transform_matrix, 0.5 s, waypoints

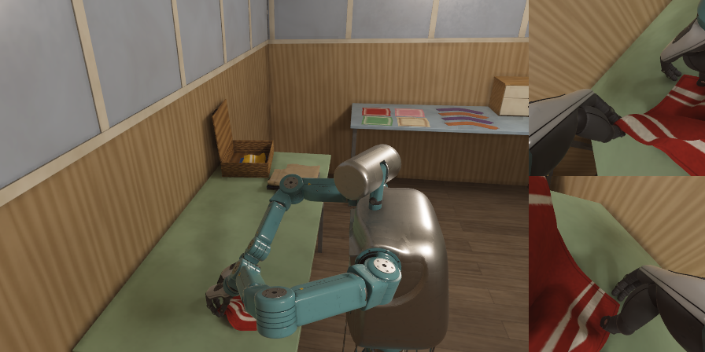R 573 -6 15, 0 0 -100, 100 5 0, 42, tips 15 18 124, 21 75 125, 4 75 125. L 553 179 97, 0 0 -100, -99 11 0, 0, tips 13 -45 124, 22 -48 125, 7 -50 125. Base. Camera 177 1078 1040, 21 -88 -43, -98 -22 -3
right matrix: -0.050 0.999 -0.001 0.573 0.999 0.050 0.001 -0.006 0.001 -0.001 -1.000 0.015; gripper: 0.042; thumb: 0.015 0.018 0.124; index: 0.021 0.075 0.125; middle: 0.004 0.075 0.125
left matrix: -0.107 -0.994 -0.002 0.553 -0.994 0.107 0.002 0.179 -0.001 0.002 -1.000 0.097; gripper: 0.000; thumb: 0.013 -0.045 0.124; index: 0.022 -0.048 0.125; middle: 0.007 -0.050 0.125
base: 0.000 0.000 0.000

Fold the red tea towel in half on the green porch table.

right matrix: -0.050 0.999 0.000 0.573 0.999 0.050 0.001 -0.006 0.001 0.000 -1.000 0.010; thumb: 0.015 0.019 0.124
left matrix: -0.106 -0.994 -0.002 0.553 -0.994 0.106 0.001 0.179 -0.001 0.002 -1.000 0.098; thumb: 0.020 -0.081 0.103; index: 0.018 -0.024 0.111; middle: 0.005 -0.037 0.117
